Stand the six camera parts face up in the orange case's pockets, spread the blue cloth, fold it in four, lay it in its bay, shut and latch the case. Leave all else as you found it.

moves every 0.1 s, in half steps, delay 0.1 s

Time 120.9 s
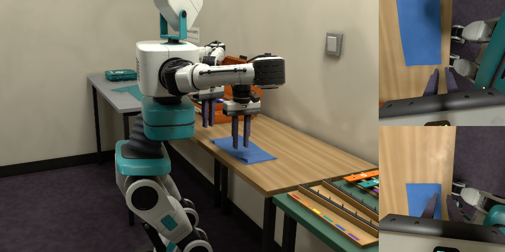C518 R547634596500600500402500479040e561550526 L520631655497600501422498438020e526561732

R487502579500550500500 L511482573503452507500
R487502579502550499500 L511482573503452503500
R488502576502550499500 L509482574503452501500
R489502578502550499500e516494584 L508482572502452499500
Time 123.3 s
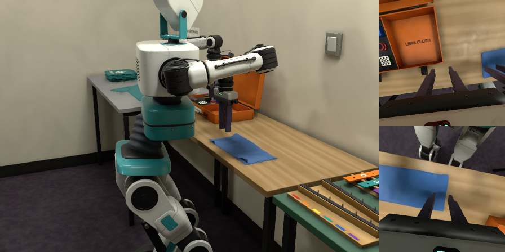C518 R538640655501600497456503590040e565553589 L528617712500600500539500408044e470561757

R497536499
R500530500
R499528498
R500524500
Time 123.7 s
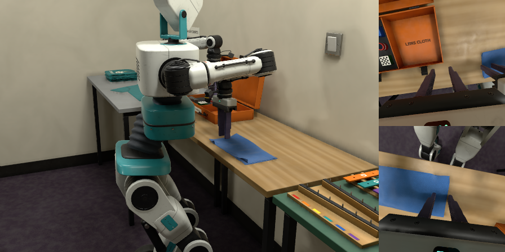C518 R538647654502600496456504590040e564557591 L528617712500600500539500408044e470561757

R500514500
hold
R500504500500500500460
hold
hold
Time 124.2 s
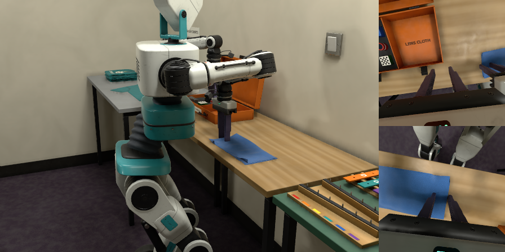C518 R538649654502600496456504590040e565558591 L528617711500600500539500408044e470561757

hold
R498504501
hold
R499496498
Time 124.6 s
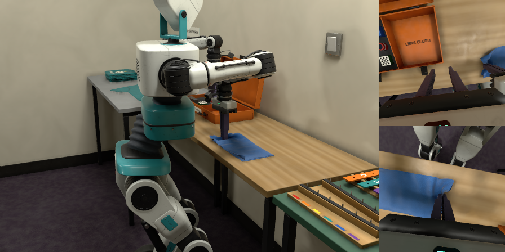C518 R538649655502600496456504590003e564557592 L528617712500600500539500408044e470561757

R502482495
R505462491
R505444487
R505444487
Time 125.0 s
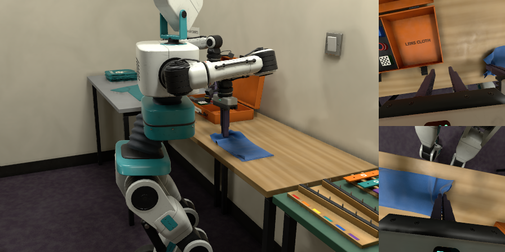C518 R538641653502600497456504590003e565553588 L528617712500600500539500408044e470561757

R504456490
R504472494
R501488497
R502498499
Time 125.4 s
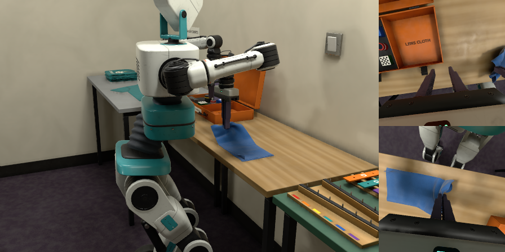C518 R539634651502600496456504590003e565549586 L528617712500600500539500408044e470561757

hold
R500500500
hold
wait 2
R506494489505500502500
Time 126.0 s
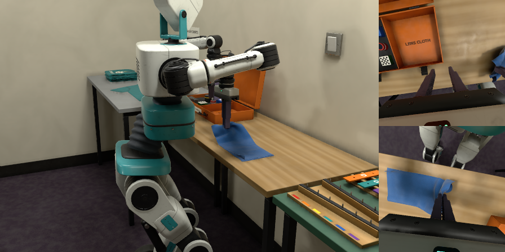C518 R539634651502600496456504590003e565549586 L528617712500600500539500408044e470561757

R512484476510500504500
R520472459519500509500
R527464445525500513500
R530462438528500514500e506504348
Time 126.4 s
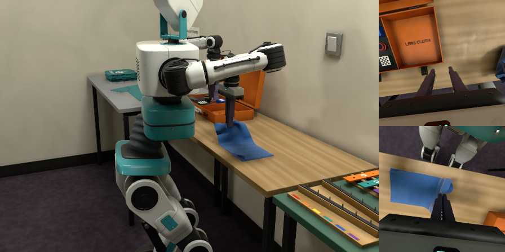C518 R543628642496599510456489589003e569549565 L528617712500600500539500408044e469561757

R531464435528500514500
R533472432528500516500
R535484429528500516500
R535500429528500514500
